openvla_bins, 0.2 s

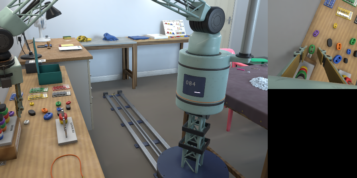R -516 102 947, -16 82 55, 81 -20 55, 48. Base. Camera 485, 0 -94 -35

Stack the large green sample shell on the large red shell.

128 139 132 128 128 128 70 128 128 128
